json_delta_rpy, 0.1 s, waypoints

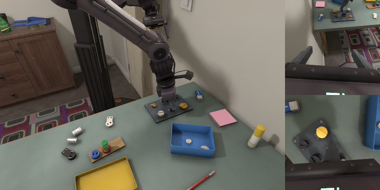R 476 -372 39, 27 4 -96, 17 -99 1, 0. L 327 13 174, 38 -65 -66, -88 -47 -4, 110. Camera 512 -910 548, -23 73 -64, 96 26 -5

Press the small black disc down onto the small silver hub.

{"right": {"position": {"x": -0.1, "y": 0.4, "z": 4.6}, "rotation": {"roll": 0.1, "pitch": 0.1, "yaw": -0.4}, "grip": 0.01}, "left": {"position": {"x": -0.8, "y": -0.5, "z": 0.7}, "rotation": {"roll": 0.0, "pitch": -0.2, "yaw": 0.0}}}
